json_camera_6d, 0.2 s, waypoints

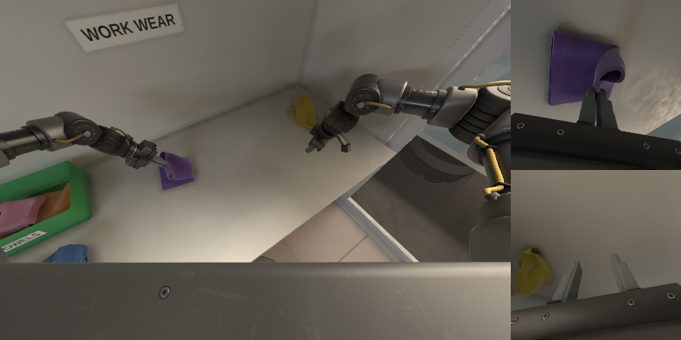R 231 -101 699, -12 26 96, -59 76 -28, 46. L -383 -25 716, 44 34 83, 81 -55 -21, 5. Base. Head 0 56. Camera 668, 0 -56 -83
{"right": {"position": [0.231, -0.101, 0.699], "rotation": [0.802, 0.594, -0.061, -0.586, 0.762, -0.277], "gripper": 0.046}, "left": {"position": [-0.383, -0.025, 0.716], "rotation": [-0.384, -0.765, 0.517, 0.809, -0.549, -0.210], "gripper": 0.005}, "base": [0.000, 0.000, 0.000], "head": [-0.001, 0.977]}

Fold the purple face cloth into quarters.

{"right": {"position": [0.232, -0.101, 0.699], "rotation": [0.802, 0.594, -0.061, -0.586, 0.762, -0.277], "gripper": 0.046}, "left": {"position": [-0.401, -0.007, 0.730], "rotation": [-0.387, -0.763, 0.517, 0.747, -0.588, -0.309], "gripper": 0.000}, "base": [0.000, 0.000, 0.000], "head": [0.000, 0.976]}
